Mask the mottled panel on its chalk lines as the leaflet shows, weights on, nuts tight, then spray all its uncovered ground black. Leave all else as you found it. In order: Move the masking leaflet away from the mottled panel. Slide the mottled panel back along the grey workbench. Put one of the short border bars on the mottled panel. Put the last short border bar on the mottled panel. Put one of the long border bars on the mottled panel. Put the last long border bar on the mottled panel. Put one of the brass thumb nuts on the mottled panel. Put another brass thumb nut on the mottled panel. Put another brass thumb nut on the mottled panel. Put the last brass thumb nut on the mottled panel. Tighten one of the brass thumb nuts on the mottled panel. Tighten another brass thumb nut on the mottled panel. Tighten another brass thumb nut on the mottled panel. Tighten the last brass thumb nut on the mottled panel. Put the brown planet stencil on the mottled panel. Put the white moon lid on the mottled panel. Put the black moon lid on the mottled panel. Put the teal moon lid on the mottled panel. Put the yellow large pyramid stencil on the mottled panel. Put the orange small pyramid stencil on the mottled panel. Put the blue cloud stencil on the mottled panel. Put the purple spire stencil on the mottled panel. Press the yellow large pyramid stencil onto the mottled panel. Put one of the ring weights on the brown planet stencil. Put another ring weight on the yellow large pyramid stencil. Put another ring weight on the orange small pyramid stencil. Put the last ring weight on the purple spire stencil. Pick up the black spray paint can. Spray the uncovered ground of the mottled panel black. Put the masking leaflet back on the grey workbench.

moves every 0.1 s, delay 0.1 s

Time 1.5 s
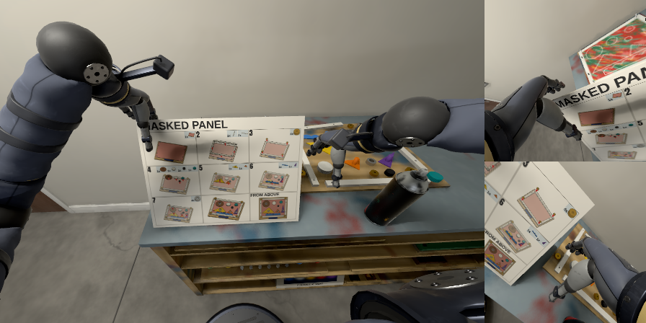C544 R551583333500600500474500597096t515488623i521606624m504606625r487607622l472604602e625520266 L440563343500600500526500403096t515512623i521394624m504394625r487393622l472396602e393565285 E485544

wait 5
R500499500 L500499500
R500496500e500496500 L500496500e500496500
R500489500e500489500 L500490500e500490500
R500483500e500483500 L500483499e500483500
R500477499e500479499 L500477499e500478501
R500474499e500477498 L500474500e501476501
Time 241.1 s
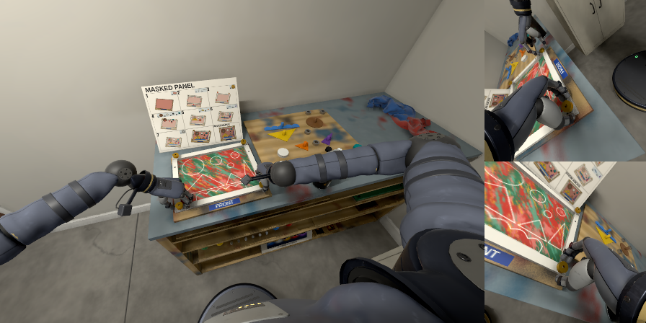C549 R517643347501600499471501596034t515522625i524571625m506571625r490541564l478540558e600567316 L441643324499600499404499471034t515478624i524429625m506429625r490459564l478460558e375580256 E483549

R500500500500462501500r500499501 L501500499500463499500e498520476
R500500500499465501500l500499501 L501500500500465500500e506531478
R500500501499467501500 L500500501500467501500l500501501e512536480
R500499501500472501500 L499499501501471500500
R500499501500478501500 L499500500501476500500
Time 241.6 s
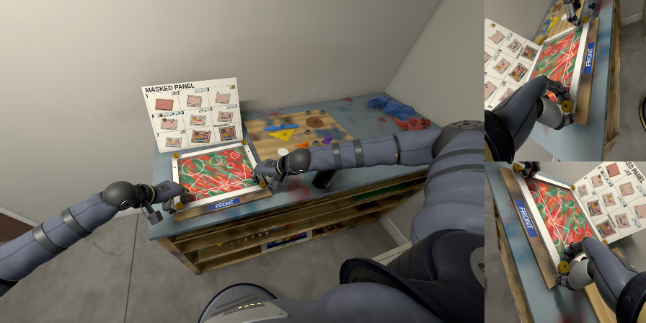C549 R517644347501600499415501553033t515523625i524571625m506571625r490540566l479539559e605557314 L441643324500600499445499416034t515478625i524429625m506429625r490459566l479460559e375591244 E483549

R500500501500480500500 L500500500500480501500
R500500502500481500500e493496506 L500501500499481501500
R500500501500480500500t500506500i500496500m500495500e501510499 L500500500500480500500t500496500i500505500m500505500
R500500499500478500500i500495500 L501500500500479500500t500495500
R500499499500478500500t500506500i500495500m500495500 L501499500500479501500t499495500i500506500m500505500
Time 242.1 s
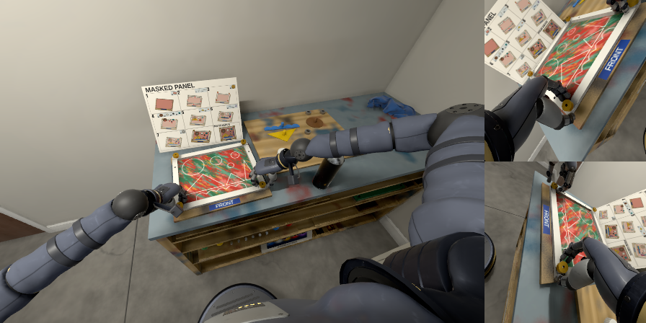C549 R517643348501600500401501517031t515524625i524571625m506570625r490540566l478539559e602553317 L441643324501600500484500401033t515477625i524429626m506429625r490459566l479461560e380599242 E483549

R500499499500485500500t500504500i500495500m500496500 L500500500500486501500t499495500i500505500m500505500
R499500500t500503499i500499500m500498499 L500501500500494500500t500498499i500502499m500502499
R499500500t501511497i499496499m500495498r500501498l501500498 L500501499500499500500t501489497i499505499m500506498r500500498l500500498
R500500500500502500500t501518494i499494498m500493497r500500497 L500500499500503500500t502480493i498508497m500509496r500500497l501500497
R500500500500511500500t501517495r500500497l501501497 L500500500500511500500t502477493i498511497m499511496
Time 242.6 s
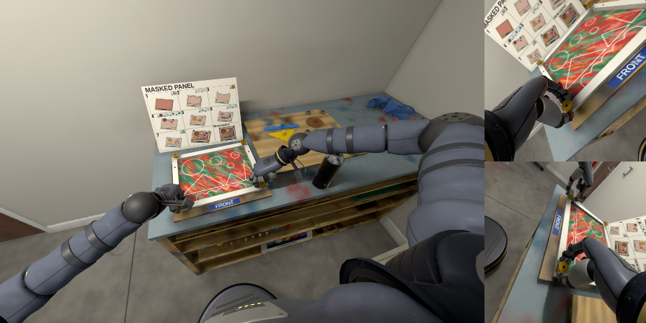C549 R517643347501600500400501495021t515529625i523565625m506564625r490540565l479539559e601557318 L441643324500600500505500400021t515471624i524436625m506435625r490459566l478461559e383603243 E483549

R500500500500520500500t501517495i499493498m500492497r500500497 L500500500500519500500t502479493r500500497l501499497
R499499500500522500500t501516495r500500497l501500498 L499500500500523500500t501482494i499509497m500509496r500500497
R499499500500522500500r500500497l500500498e503495497 L499500500500523500500t500488496i499506498m500507497l501500498
R499500499500522500500t502515495r500500497l500500498e508506493 L499500500500522500500t500487496r500500497l500500498
R499500499500522501500l500500498e510516490 L500500500500522500500t500486496i499507498m500508497l500500498
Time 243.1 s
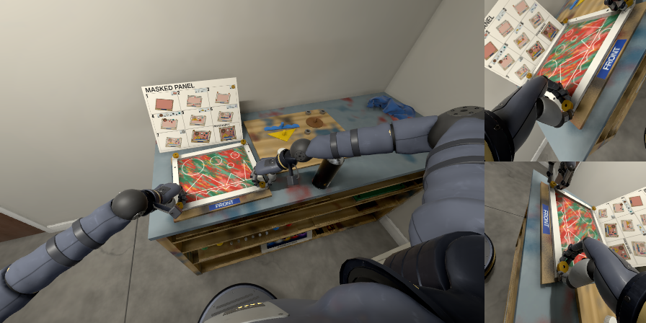C549 R518643348501600500404501527019t515530624i523564625m507564625r490540561l479539555e603553317 L441644324500600500472500404018t516470624i524437625m506436625r490459561l479460555e379597242 E483549

R500500500500525500500i500494498r500501497l500501498 L500500500500524500500t500484495r500500497l500500498
R500500500500529500500l500501498 L500500500500528499500t500486496i499506499m500507498r500499497l500499498e491478510
R500500500500532500500 L500500500500531499500t500489497i499504499m500505498e490472516
R500499501500535500500 L500500500500535500500l500499499e495475520
R501499501500539500500t503516495m499492497r499501499l500501499 L500500500500539500500t500488497m500506498r499499499l500499499
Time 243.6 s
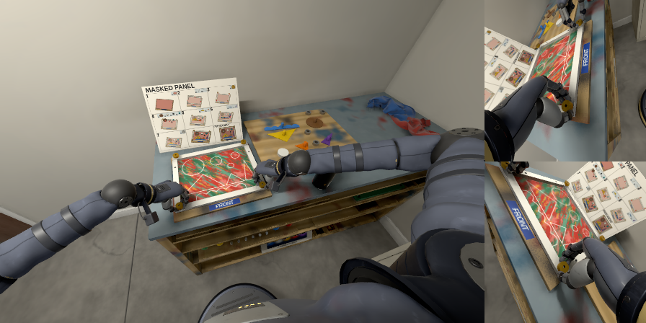C549 R517643347500600499428501570019t515530624i524564625m507564625r490541557l479541552e607563312 L441643324500600500430500429019t515470624i523437625m506436625r491459557l479460552e374586247 E483549

R501499501500543499500 L500500501499542500500t501486496i500506498m500507497
R500499501500546499500 L501500500499546500500t500485495r499499499
R500500501501548500500t502517495i498493498r500502499 L501500500500548500500i499506498r500499499
R501499501501548500500e463520518 L501500500500549499500t500485496
R501499501500548499500 L502500500499549500500t501484495m499508497
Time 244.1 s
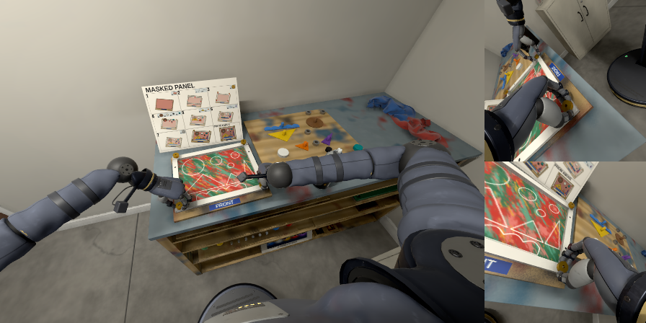C549 R517643347499600500502500600019t516530624i524564625m506564625r490542556l478542551e596575317 L441644324499600500400499502019t515470624i524438625m507436625r490458556l478459551e379584260 E483549

R501499501499549499500t501517495 L502500500499549501500t501483495i499506498
R501499500499545499500 L502499500499545500500e528493532
R501500500500535499500e473509508 L502499499500536500500i499507498
R501499499500524499500t501514496i499495499m500494498e482498508 L502499499500524501500t499483495
R502499499t501515496i499494499 L502499499499512501500
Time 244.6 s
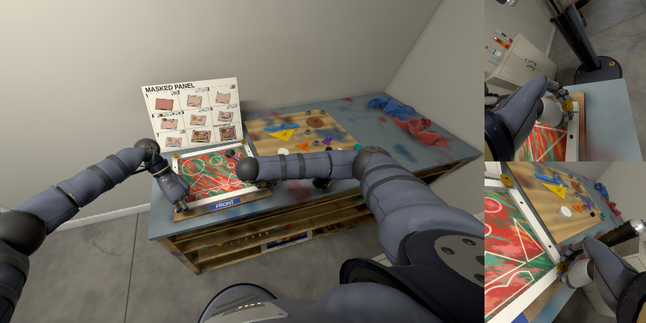C549 R517643347499600500575500566019t516530624i524564625m506564625r490543556l478542551e578584323 L441643324501600501433500575019t516470624i524437625m506436625r490457556l478459551e393581277 E483549

R502499499499503500500t501513496i499495498
R502499499t501514496 Lt499485495
Ri499495498
Lt499486496i499506499m500507498
Rt501512497m500495498 Lt499488497i499505499m500506498
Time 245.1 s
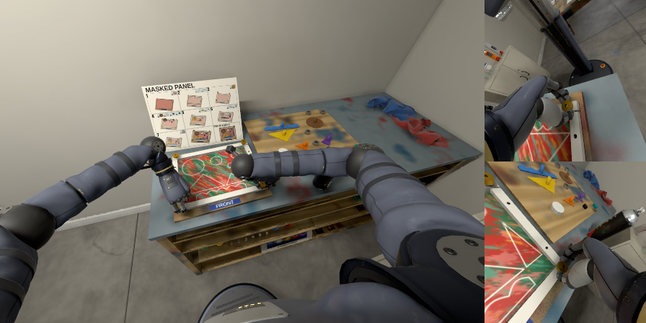C549 R517643347500600500581500558019t516530624i524564625m506564625r490543556l478542551e575584324 L441643324500600500442500581019t515470624i524437625m506436625r490457556l478459551e395581279 E483549

R502499499500499500500t500504499i500498500m500498500 Lt500495499i500502499m500502499
R502499499500498500500t500499500i500501500m500501500 L502500499500499501500t500501500i500499500m500499500
R501500499500499500500t500498500i500502500m500502500 Lt500502500i500498500m500498500
R500500500500499500500t500497500i500504500m500504500 Lt500502500i500497500m500497500
R500500500500491500500t500497500i500504500m500505500 L501500499500492500500t500503500i500496500m500496500
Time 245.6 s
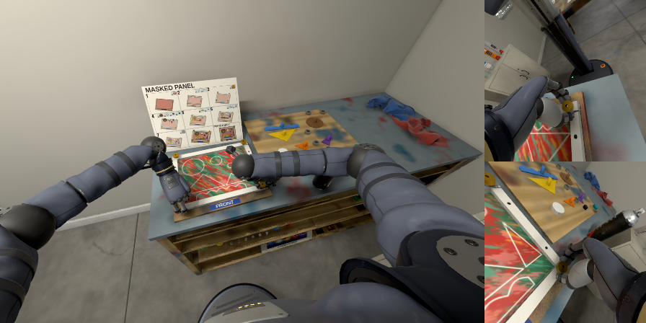C549 R517643347500600500581500559023t516527625i524565625m506565625r490543556l478542551e576584324 L441643324499600500441500581022t516473624i524436625m506435625r490457556l478459551e395581279 E483549

R500500500500480500500t500495500i500504500m500505500r500499502l500499501 L500500499500481500500t499504500i500495500m500495500r500502503l501502502
R500500499500468500500t499496500r500498506l501498505e522484498 L499500499500468500500t499504500i500495500r500502506l500502505
R500499499500458500500t499498500m500502500r500498504l500499504 L499500499501457500500r500501504l500501504
R500499499500453500500r500497504l500499503 L499500499501452500500t500501500r500499505l500501503e470503465
R500500499500452500500i500501501r500498504l501498503 L500499499500452499500r500500505l500500502
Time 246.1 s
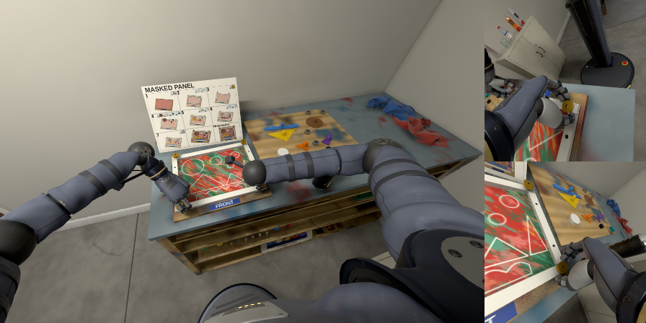C549 R517643348500600500547500589033t515522625i524570625m506571625r490541560l478540555e584578323 L441644324499600500411499547034t515478624i524429625m506429625r490459560l478460555e387583270 E483549

R500500500500452501500 L500499500500452499500
R500500500499452501500l501499502e535477482 L500500500500452500500r500501503l501500502
R501499500500454500500r500501502l500500501 L500500500501454500500
R500499500500456501500 L500500499501457500500l500500502
R500500500499460501500l500501501 L500500499501460499500l500500502e497516475
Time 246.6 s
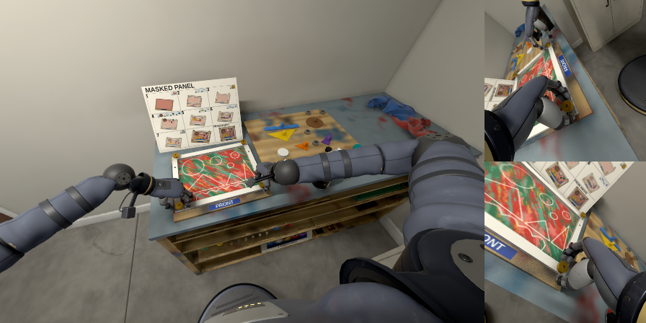C549 R517643347501600500460501592034t515522625i524571626m506571625r490539564l479538558e602567315 L441643324499600499408499460034t515478624i524429625m506429625r490460566l479461558e374583253 E483549

R500500500499464501500 L501500500501464499500e506532475
R500500500500466501500r500500501l500501501e499477504 L500500500500466500500e513538479
R500499501500471501500 L499500501500470501500e514531485
R500499502500477501500 L499500501500475501500
R500500501500479500500e491485509 L499500500500479501500
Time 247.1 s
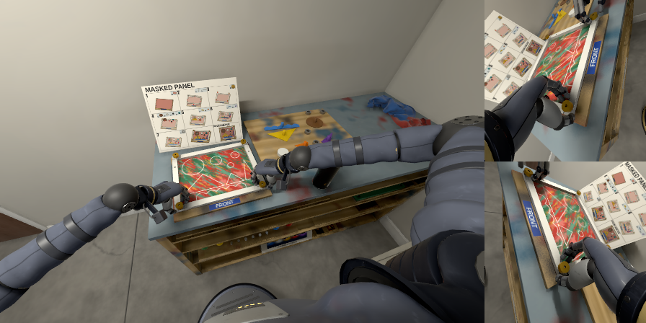C549 R517643347501600500411501546034t515522625i524571626m506571625r490540566l479539559e604555315 L441643324500600500453500412034t515478624i524429625m506429625r490460566l479461560e378596241 E483549

R500500501500480500500e495499504 L500501500500480500500
R500500500500479500500t500505500i500494500m500496500 L500500500500479500500t500496500i500503500m500504500
R501500499500478500500t500506500m500495500 L501500500500478501500t500495500i500504500m500505500
R500499499500478500500t500506500i500493500m500495500 L501500499500479501500t500495500i500504500
R499499500500485500500t500505500m500495500 L500500500500486500500t500496500i500504500m500505500
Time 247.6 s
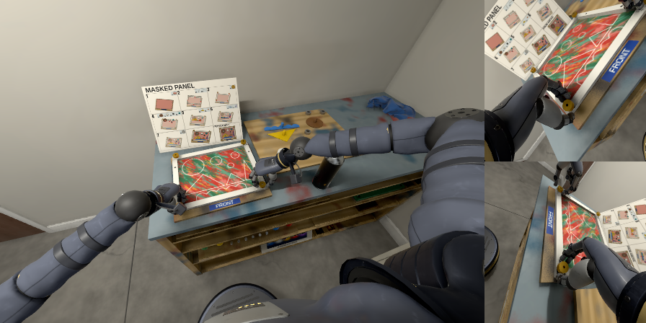C549 R517643348501600500400501509027t515526625i524567626m506568625r490540566l478539559e602555317 L441643324500600500492500400029t515475624i524431625m506432625r490460566l479461560e384604241 E483549

Rt500507498i499495499m500497499r500500499 L500501500500494500500t500496500i500504500
R500500500500499500500t501515495i499492497m500494497r500500497l500500497 Lt500500499i500499500m500501500
R500500500500502500500t501518494i499491497m500494497l501500497 L500500499500503500500t500493498i499502499m500503498r500500499l500500499
R500500500500511500500t501516495i499493497r500500497 L500500499500512500500t501483495i499507498m500508496r500500497l501500497
R500499500500520500500t502517495i498491498m500493498r500500497l501501498 L500500500500520500500t502475491i498512496m500512494
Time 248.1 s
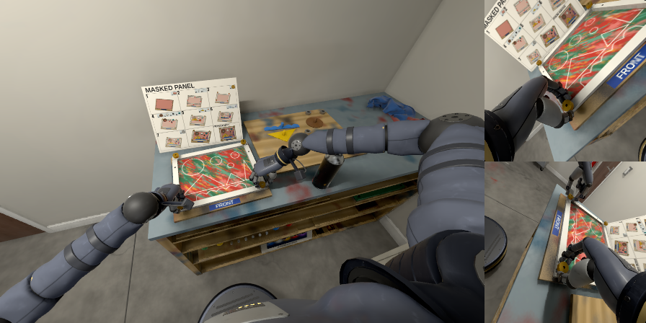C549 R517643348501600500400501497019t515530624i524563625m506564624r490540564l479539557e601557317 L441643324500600500504500400022t515471624i524434625m506434625r490460566l479461559e386606241 E483549

R500499500500522500500r500500497l501501498 L500500500500522500500t503473489i498512496m499514494r500500497l501499497
R500500500500522500500i498490497r500500497l500500498e505495496 L500499500500522500500t501480493i499509497m499511496r500500497l501500497
R500500500500522500500t502515495i499491497r500500497l500500498 L500499500500522500500t500482494i499508498r500500497l500500498
R500500499500522500500t502514496i499492497m500494498l500500498 L500499500500522500500t500484495i499507498m500509497r500500497l500500498
R500500499500525500500t502513497i499493498m500495498r500501497l500501498 L500500500500525500500t500483494i499508498m500510497r500500497l500500498
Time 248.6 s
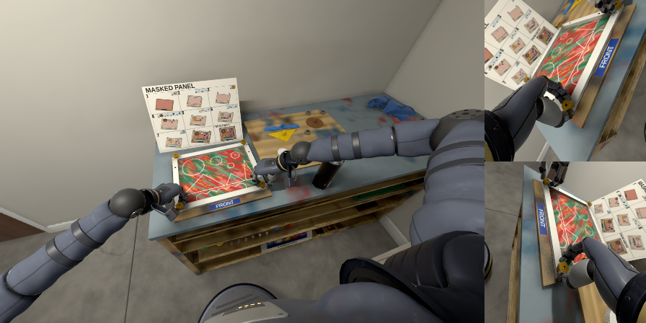C549 R517644347501600500406501535019t515530624i524563625m506564625r490540560l479540554e604554316 L441644324500600500465500406018t516469623i523436624m505436625r490460561l479461555e380599241 E483549

R501500499500530500500t502512497l500501498 L501500500500529499500t499486496i499506499m501508498l500499498
R501500500500533500500t503511497i499494498 L501500500500532499500r500499498l500499498e489474517
R501500500500537500500t503510497r499501499l500501499e495518501 L500500500500536500500t499488497i500504499m500506498e491470523
R501500500500541500500 L500500500500541500500t500489497i500503499m500505498r499499498l500499499
R501500500500545500500r500502499 L500500500499544500500r499499499l500499499
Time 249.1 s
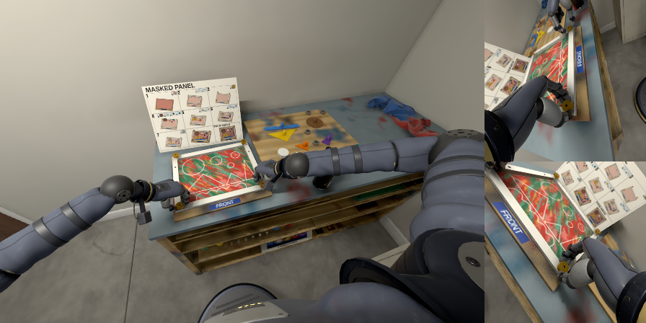C549 R517643347500600499440501580019t515531624i525564625m507565625r490541557l478541551e606564313 L441643324499600500420500440018t515470624i523437625m506436625r491459558l479459552e375587248 E483549

R500500500500547499500t502511497i498492498e472519518 L501500500499547500500t499488497m500506498
R500500500500548499500t501512497i498491498m499494498 L501500500500549500500t499487496i499504499m500507497r500498499
R501499500500549499500 L501500499500549499500
R501499500500549499500r499501500 L502500499499548500500
R501500500500548499500t501510497i498493498m500497499e462520512 L502500499499549501500t499488496e529493537
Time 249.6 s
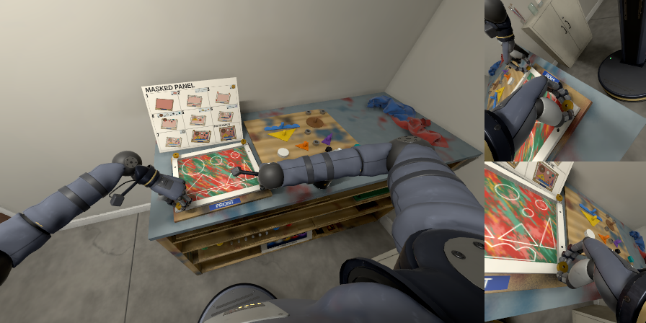C549 R517643348499600499524501597019t516530624i524564626m506564625r490543556l478542551e591575321 L441643324500600501403500524019t516469624i523436625m506436625r490457556l478458551e383586264 E483549

R501500499500542499500t501507498i499495498m500498499 L502500499499544501500
R502499499500533499500t501506499m500499500 L502500499499534500500
R501499499500521500500r500499501 L501499498499521500500t499486496i500505499
Rt500508498l500500501 L501499498500509501500
Rt501508498 Lt499485495i499505498
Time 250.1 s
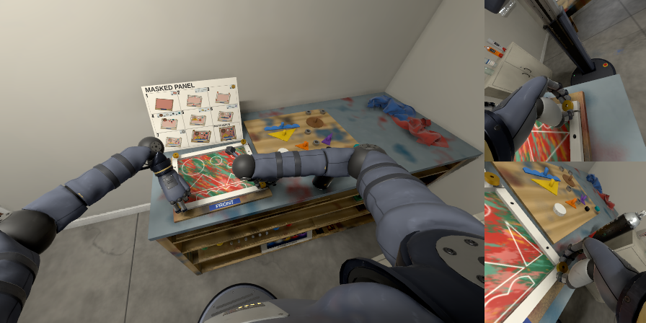C549 R517643347499600500580501560020t516529625i524564625m506564625r490543556l478542551e576584324 L441643324501600500440500580019t516470624i523437625m506436625r490457556l478458551e395583277 E483549

Lt498490497i499502499m500504498
Rt501509498m500498499r500501499l501500500
R501500499500500500500i498494499m500497499l501500499 Lt499488496i500503499m500505498
Rt501506498i499496499m500498499 Lt500492498i500502499m500504499
R501499499500499500500t500501500i500499500m500500501r500499500l499500500 Lt500499500i500501500m500501500
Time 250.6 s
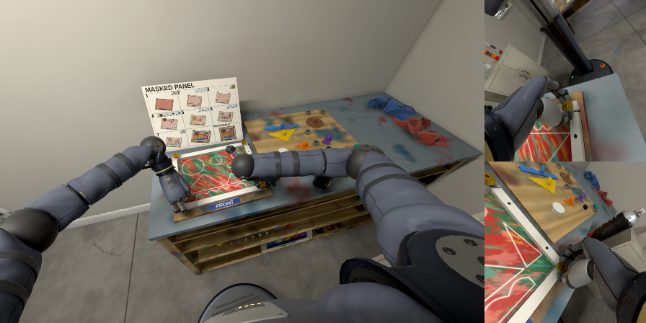C549 R517643347500600500581500559019t515529625i524564625m506564625r490543557l478542552e576584324 L441643324500600500441500581019t515470624i523437625m506435625r490457556l478458551e395583278 E483549

Rt500499500i500501500m500502500r500499501 Lt500501500i500499500m500499500
R501500499500500500500t500497500i500503500m500503500l500500501 Lt500502500i500497500m500497500
R500500499500497500500t500497500i500504500m500504500 L501500499500496500500t500503500i500496500m500496500
R500500500500488500500t500494500i500506500m500506500r500500501l501500501e507492501 L501500499500487500500t500504500i500495500m500495500r500501501l500501501
R500499500500476500500r500500502l500500503 L500500500500476500500t500504500i500496501m500496500r500503503l501502503
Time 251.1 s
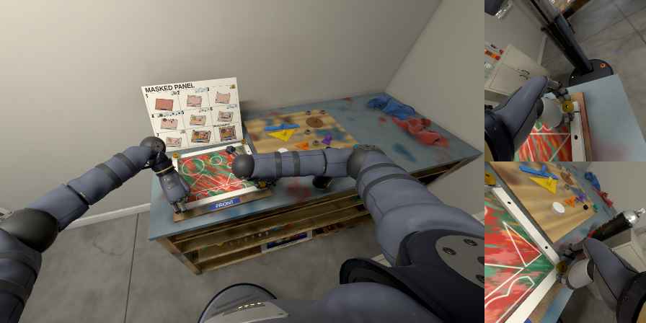C549 R517643347500600500580500561025t516526625i524567626m506567625r490542557l478542552e576584324 L441643324500600500439500580025t515474624i524434625m506433625r490457556l478458551e395583278 E483549

R500499500500463500500t500497500r500497504l501498505 L499500500500463500500t500503500i500497501r500502506l500502505e477504476
R500500499500455500500r500498506l500499503 L499500499500455500500
R500500499500452500500i499500500l501498504e537479488 L500500499500452500500i500499500r500500503
R500499499500452501500r500501503 L500500499501452500500r500500502l501500502
R500499500500452501500r500500502l501499503e537476483 L499500500501452500500r500500502
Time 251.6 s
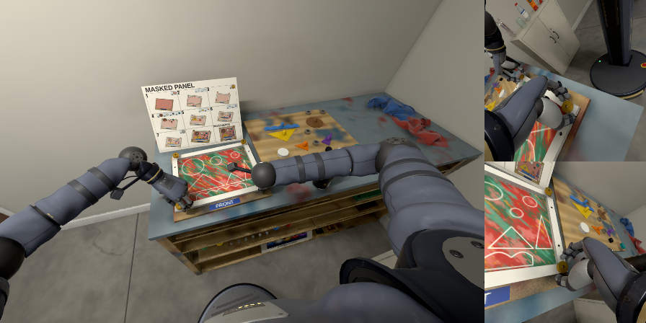C549 R517643348501600499523500597034t515522625i524572626m506571625r490540563l478540557e590575321 L441643324499600499403499522034t515478624i524430626m506429625r490460562l478461556e383586264 E483549

R500500500500452501500r500500502 L500500500501452499500r500500502l501500502
R500499500500453501500 L500500499501453499500r500500502l500500502
R501499500500455501500 L501499499500456499500r500500502e496516471
R501499500500460501500 L501499500501461500500e507531473
R500500501500465501500 L500500501501464500500r500500501l500500501
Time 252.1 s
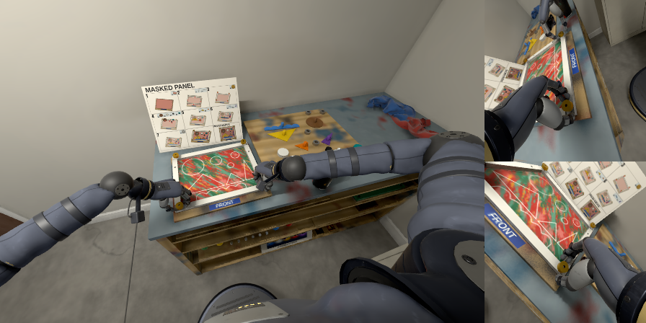C549 R517643347501600499439501579034t515522625i523571626m506571625r490540566l479539560e605564313 L441643324500600499421499439034t515478624i524429625m506429625r490460565l479461559e375589247 E483549

R499500501500469501500e494475508 L499500501500468500500e509520488
R499499501500474501500 L499500501500474500500
R500499502500479500500 L500501500500479501500
R501500501500481500500e491488509 L500500500500480501500
R501500501500481500500e497504502 L500500499500480500500
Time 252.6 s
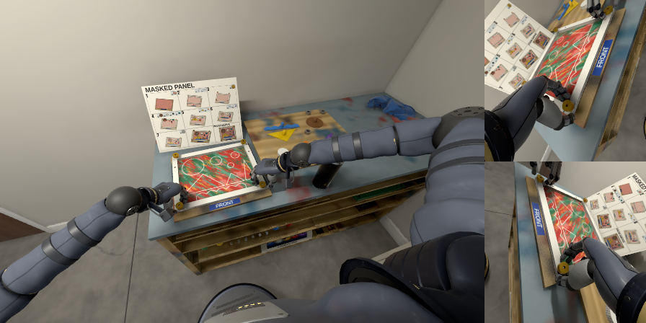C549 R517643347500600500406500535034t515522625i523571626m506571625r490540566l479539560e603552317 L441643324500600500465500406034t515478624i524429625m506429625r490460566l478461560e380600240 E483549

R500500500500479500500t500506500i500494500m501496501 L501500500500480500500t500495500i500505500m500505500
R500500499500477500500m501496501 L501501500500478501500
R500499500500480500500t499506500i500493500m500495500 L501500500500481501500i500505500m500505500
R499500500499489500500i500498500 L500500500500490500500t500496500i500505500m500505500
R499500499t500507498i500495498m500495498r500500499l500500499 Lt500496500i500503500m500499500
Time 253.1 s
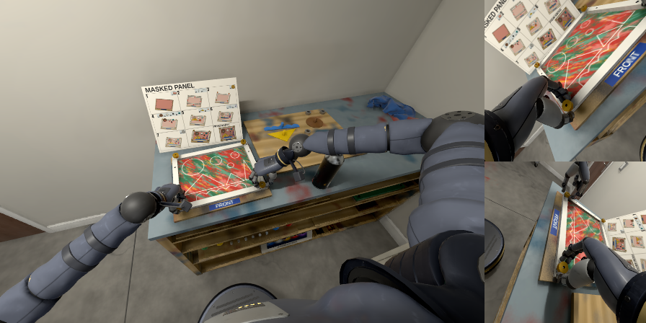C549 R517643348501600500400501498024t515528625i524566626m507567626r490540566l479539560e601556317 L441643324500600500502500400025t515473624i524434625m506433625r490460566l478461560e386607241 E483549

Rt501513496i499493497m500493497r500500497l500500497 Lt500499500i500501500m500501500
R500500499501505500500t501511497i499495498m500495498l501500497 L500500499500506501500t500492498i499505499m500505498r500500499l501500499
R500500500501515500500t502512496i499495499m500494498r500500497 L500500499500515500500t501486496i499508497m500508497r500500497l501500497
R500499500500522500500t502514496i499494499m500493498r500500497l501501497 L500500499500521500500t501488496
R500499500500523500500t502514496 L499500499500522500500t501487496i499508497m499508497r500500497l501500497
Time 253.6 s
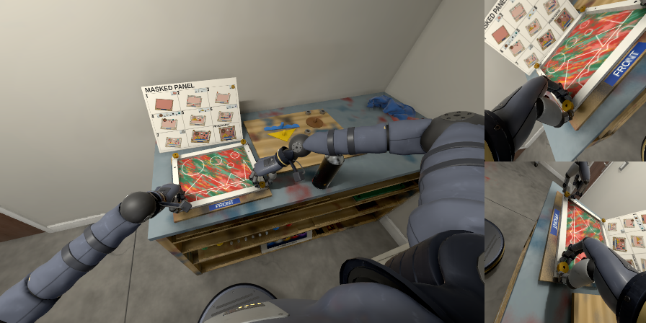C549 R517643347501600500400501505019t515530624i523563625m506565625r490540563l479539557e602555317 L441643324500600500494500400019t516470624i524437625m506435625r490460565l479461559e385606240 E483549

R500499499500522500500i499493498r500500497e505498496 L500500500500522500500t500486496i498509498m499509497r500500497l501500497e492492498
R500499499500522500500i499494498m499493497r500501497l500500498 L500499500500522500500t500484495i498510498m499510497e488484502
R500500499500523500500 L500499499500523500500t499482494i498510497r500500497l500500498
R500500500500527500500m499492497r500501498l500500498 L499500499500527499500t499484495i499509497r500500497l500500498
R500499500500531500500t503515496i499494498r500501498l500501498 L499500499500531499500t499486496i499508497m501508497l500500498
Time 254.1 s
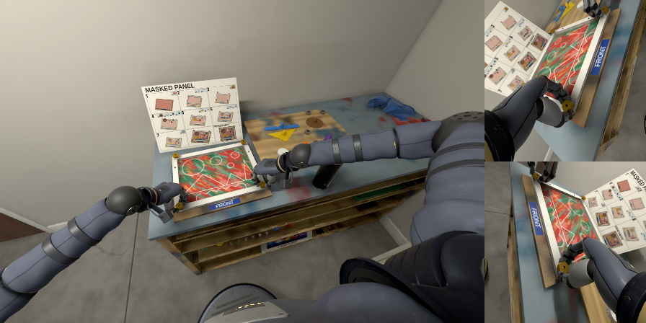C549 R517644347501600500411501546018t514530624i524563625m506565625r490541559l479540553e605556315 L441644324499600500454499411018t517469624i524438625m505436625r490460560l479461554e379598241 E483549

R501499500500535500500 L499500500500534500500t499488497i499506498m501507498r500499498l500499498
R501500500500540500500t502514496r499501499 L499500500499539500500t499489497m500506498
R500500500500544500500t501513496r499501499l500501499 L500500499499544500500t498490497i499505499r499499499
R500499500500547499500e476521515 L500500500500547500500t498491498m500506498r499499499l500499499
R500499500500548499500t501512496m500493497r500501499 L500500500500548500500t498492498i499505499
